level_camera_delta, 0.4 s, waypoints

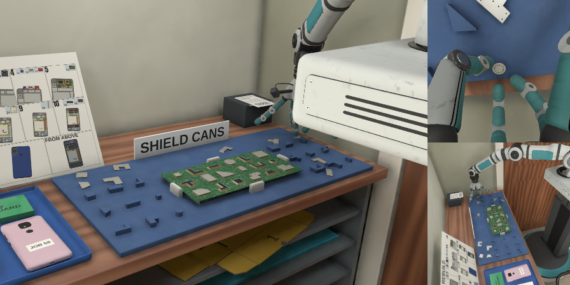R 265 436 1277, 0 100 -1, 41 1 91, 33, tips 0 -25 147, 112 -37 130, 14 20 146, -14 20 147, -112 -36 130. Base. Camera 474, 2 36 93, 100 -5 0

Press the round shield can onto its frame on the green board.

R500502500500500500498t500502500i501500499m499499500r501498500l499500499 B500500500
